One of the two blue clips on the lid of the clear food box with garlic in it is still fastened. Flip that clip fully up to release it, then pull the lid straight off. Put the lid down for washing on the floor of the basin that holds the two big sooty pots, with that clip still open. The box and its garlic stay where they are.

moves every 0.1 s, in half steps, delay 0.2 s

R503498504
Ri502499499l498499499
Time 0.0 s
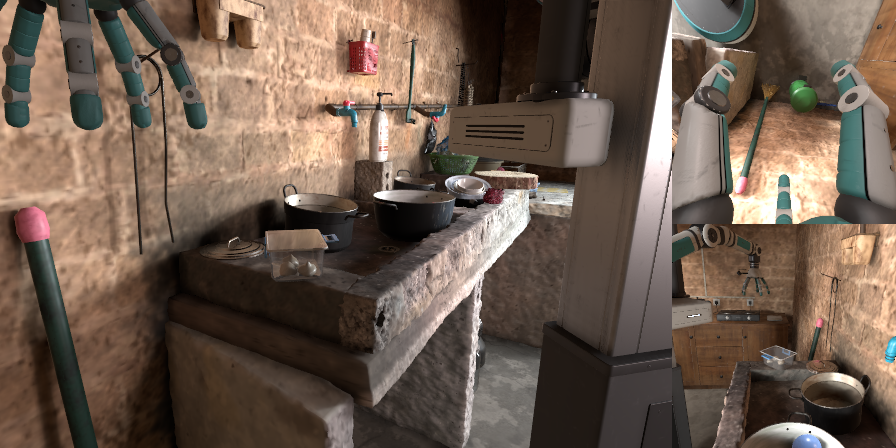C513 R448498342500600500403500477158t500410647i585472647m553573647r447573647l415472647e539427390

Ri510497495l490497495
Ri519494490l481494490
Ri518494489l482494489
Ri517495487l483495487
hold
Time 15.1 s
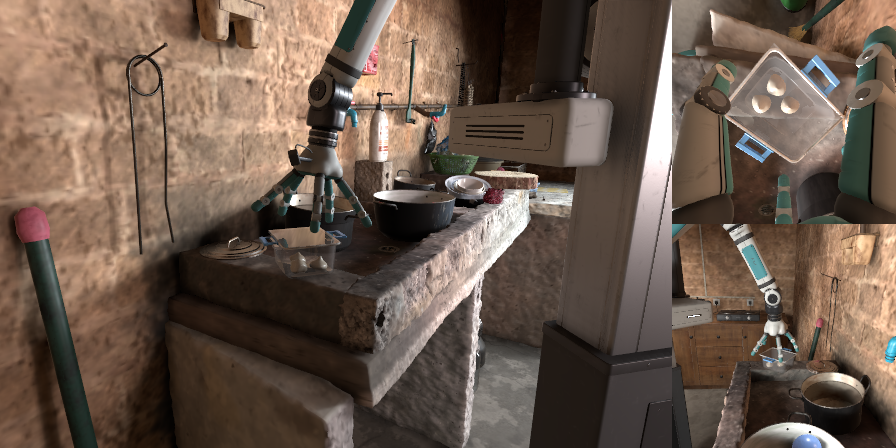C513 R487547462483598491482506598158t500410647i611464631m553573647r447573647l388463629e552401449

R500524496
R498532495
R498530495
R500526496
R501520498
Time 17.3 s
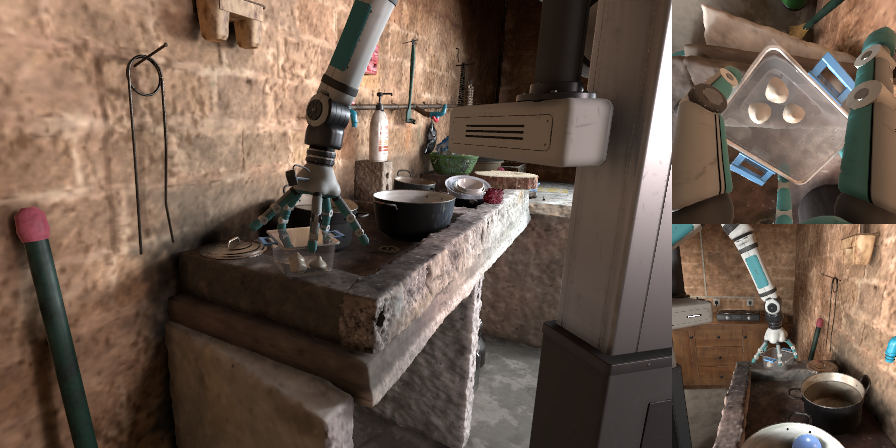C513 R486557461483598491482506598139t500417647i610464632m550570648r463552647l388464630e546407450

Rt500541498i497501503m478466502r519473494l506502505
Ri498500501m478463502r515481496l506502505
Rm476459502r512489498l506502504
Ri498501501r511490499l506502504
Ri495502503m477459503r512490499l507502504
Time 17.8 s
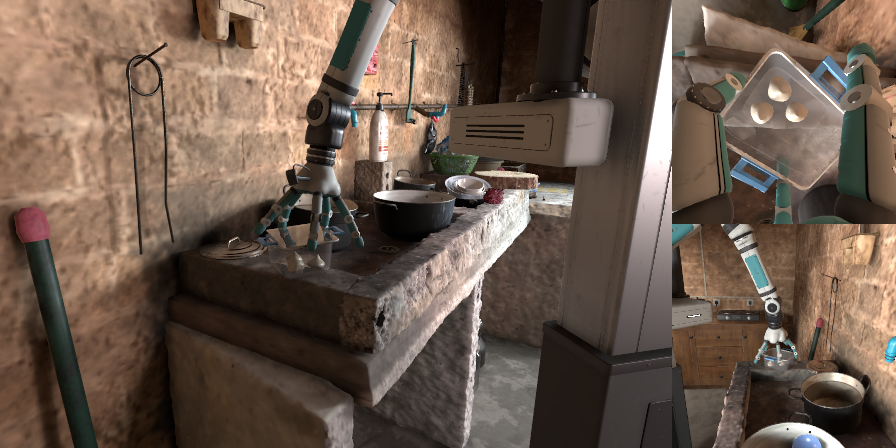C513 R486556461483598490482507598128t500422647i600467640m550572646r469540645l398467638e547407450

Ri495502503m477458503l507502504
R503496499i495502503r513489498
R503490499i496501502l505502502
R503482499
R503474499i497501501m476457503l503501501
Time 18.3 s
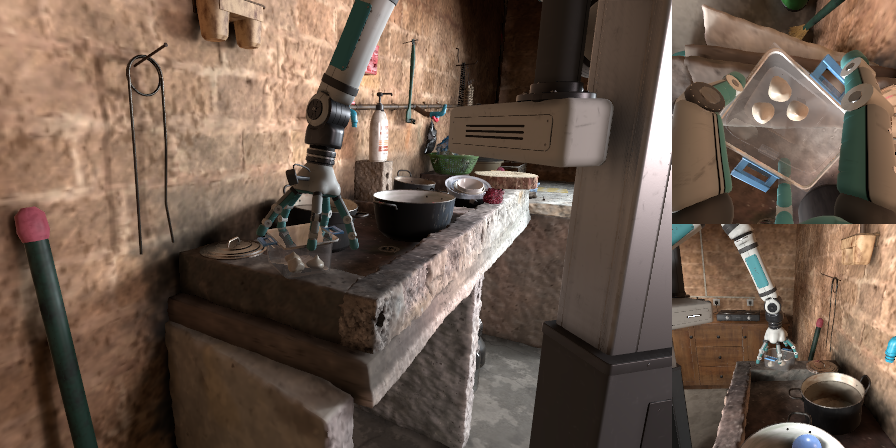C513 R486556461483598490482507598129t500422647i595469643m551571646r471542646l407470643e547407450

R503468499
R503466499i497501501r511490498
R503468499
R503472499
R503480499t501538499m474457503r509491499
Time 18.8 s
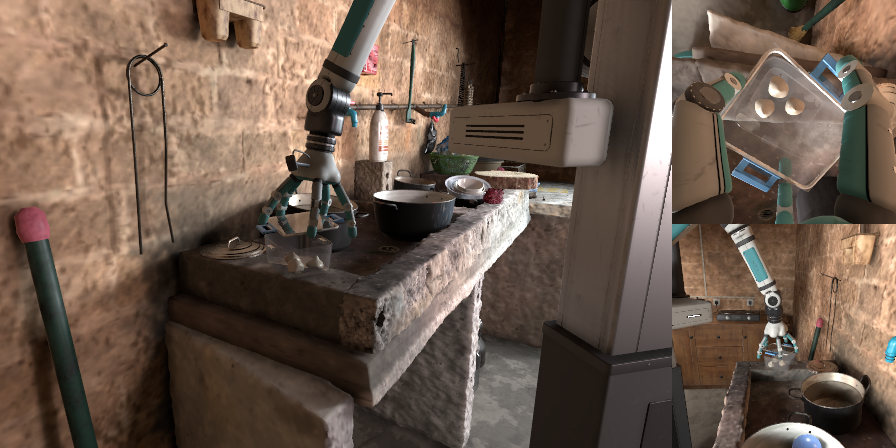C513 R486549461483598491482506598128t500422647i590471645m553571646r472542646l411471645e550403449

hold
Rt501538499m473456503
hold
hold
R517498519503490499500t501538499m473455502r508491499
R532498540504478497500
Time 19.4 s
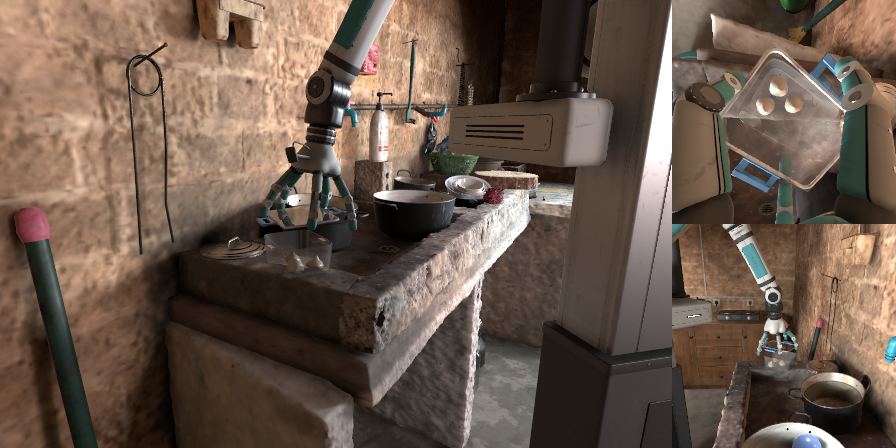C513 R486546461483598491482506598129t500422647i589471645m552571646r472542646l411471645e552401448

R541498553502472496500
R543498559502470496500t501538499m472454502r508492499
R546498560504470495500
R546498560505468494500
R547500559504468493500t501538499m472455502r507493499
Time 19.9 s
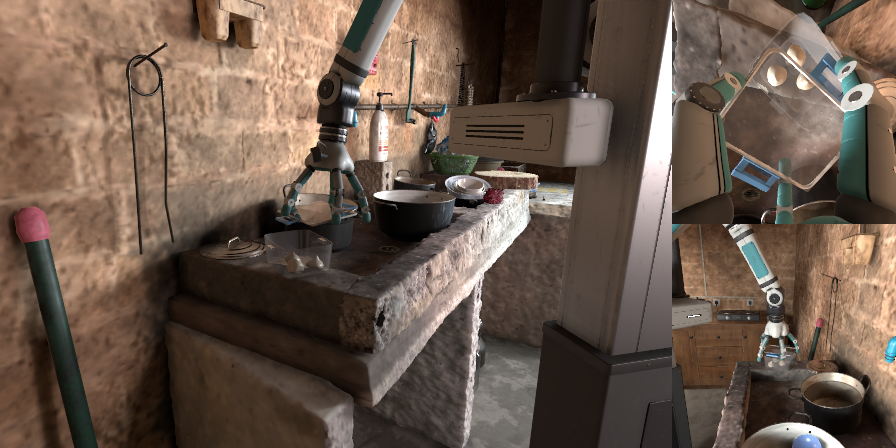C513 R495546473488599490462505592129t500422647i589471645m552570646r471542646l411471645e555400453

R546502560503470495500
R545512558504472495500t501538499m472454502
R542524551504476497500t501538499
R534542539504484497500t501538499r506494500
R525558530503492499500t501538499
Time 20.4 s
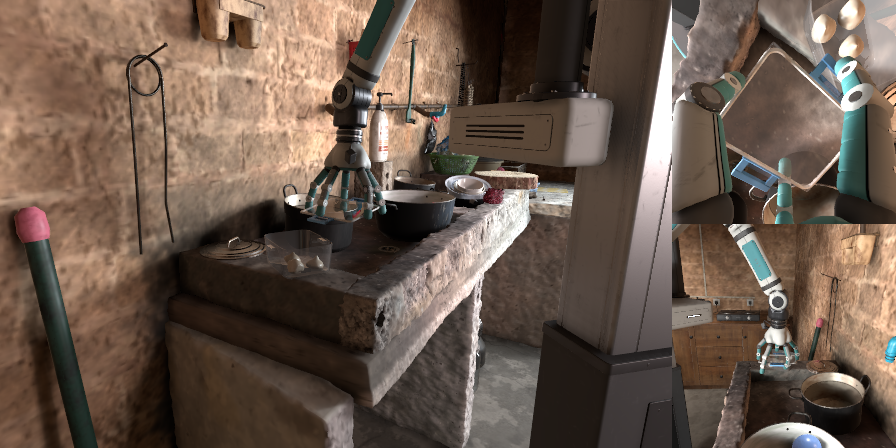C513 R508549491496599490436505577129t500422647i589471645m552571646r471542646l411471645e558402464

R517572519t501538499
R511578510500500500500t501538499r507494499
R505576503t501538499
R504570500t502538499
R503558499t502538499r506495499
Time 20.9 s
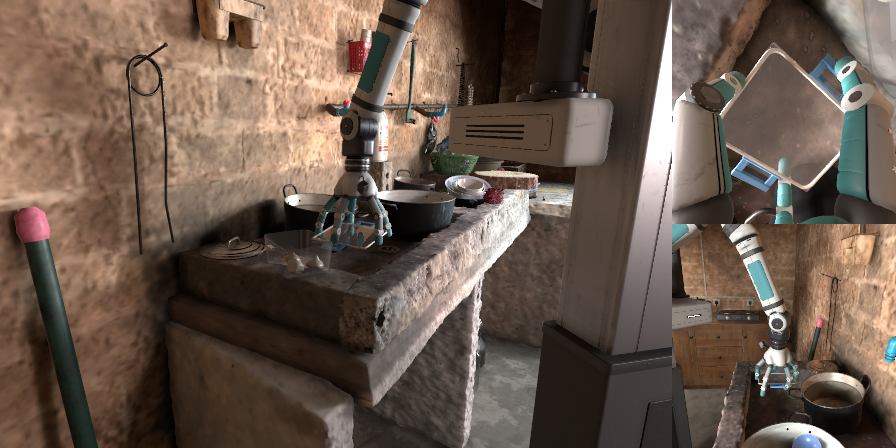C513 R512567496497600491433505574129t500422647i589471645m552571646r470543646l411471645e553412471

R504546497t502538499
R501532498t502537499
R503522499t502537499
R503514499t502537499r506496500
R503510499t502537499m473453502
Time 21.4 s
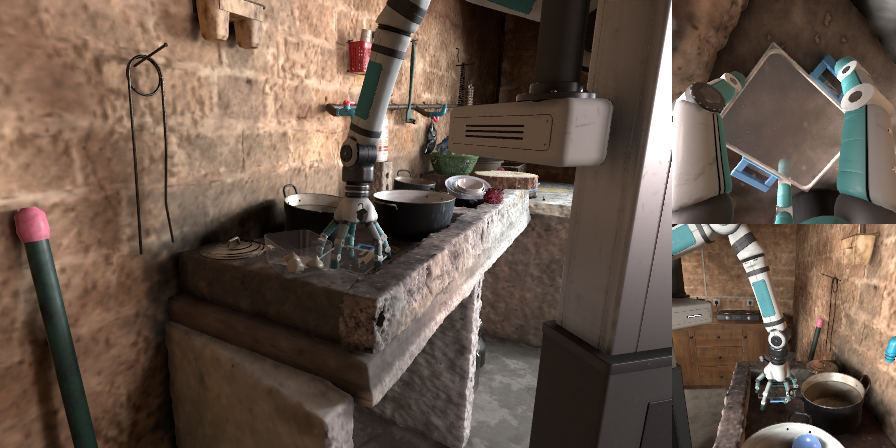C513 R512580496497600491433505574130t500422647i589471645m552571646r470543646l411471645e547424476

Rt502537499
Rt502537499
Rt502537499
Rt502537499
Rt501528501m479465505r505497500
Rt501510501m493488504r502499500
Rt500499500m501500500r500501500
hold
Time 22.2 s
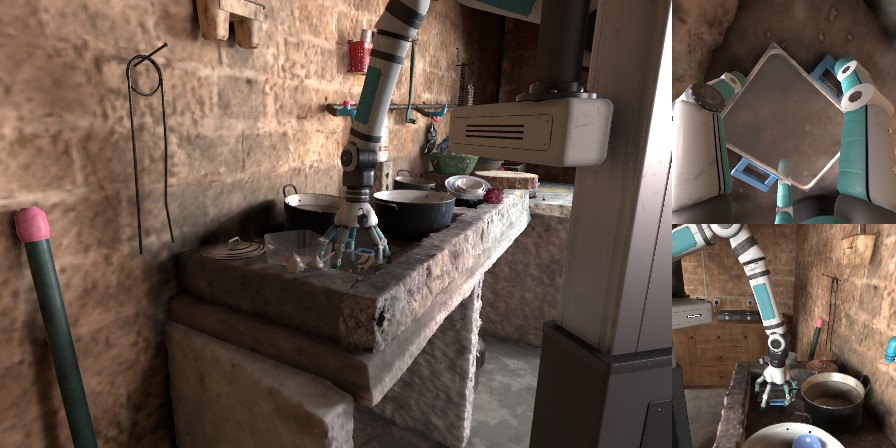C513 R512582496497600491433505574131t500422647i589471645m552571646r470544646l411471645e547426477

Rm500500501r500501500
Rt500500501m499500501r500501500
Rt500498500i502500499m500501501r498503500l498500499
Rt500494500i509497495r494508500l491497496
Rt500492499i516495491m499500501r490512500l487496493
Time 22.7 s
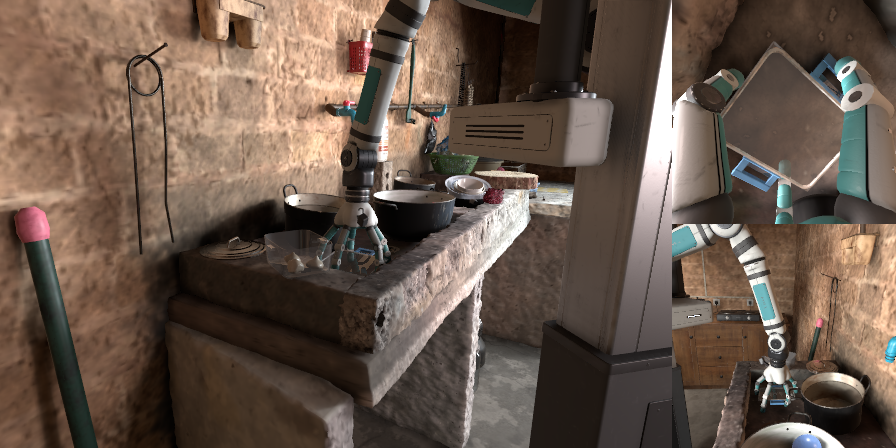C513 R512582496497600491433505574136t500419647i589471645m554574645r469546646l411471645e547426477

Rt500493500i515495490m499499501r488515500l487496492
Ri513496491r488515500l488496491
Rt500499500i508497493r490513500l490496492
Ri505498495r492510500l492497494
Ri502499498
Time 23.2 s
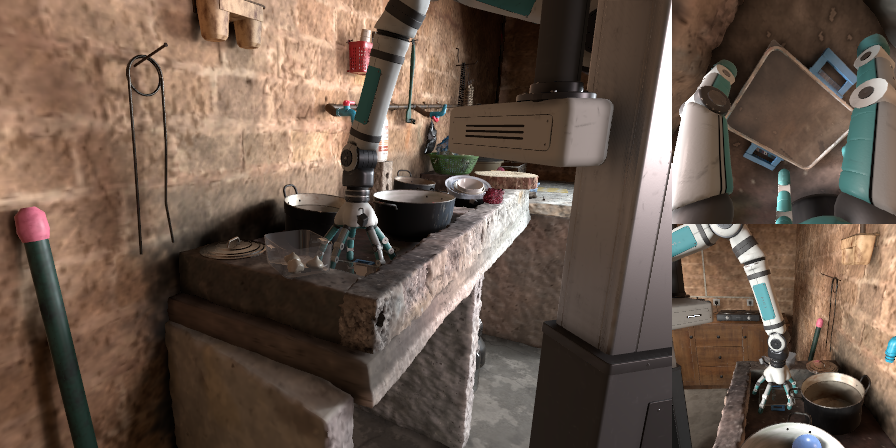C513 R512582496497600491433505574158t500410647i609465633m553574647r453565647l394466635e547426477

R503496499r498502500
R504486502l499500499
R505472503
R505452503
R504432502l498499498
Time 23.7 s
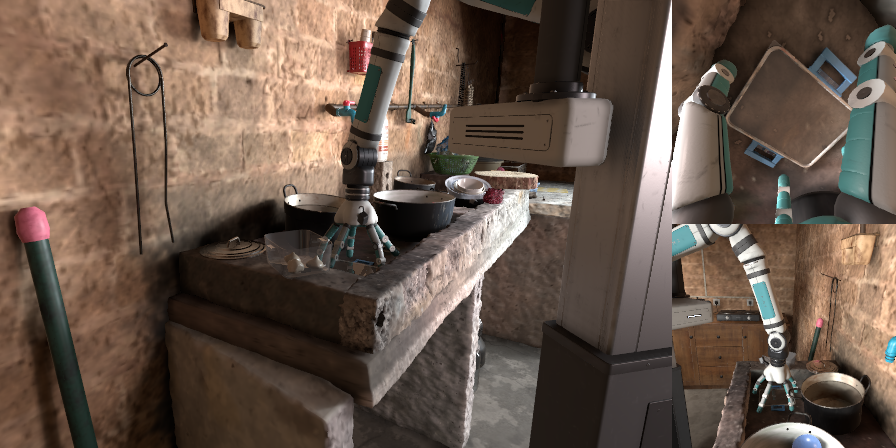C513 R512581496497600491433505574158t500410646i612464630m553573647r447573647l389464631e547425477

R504416502
R503406499
R503402499l499500499
R503406499
R503422499
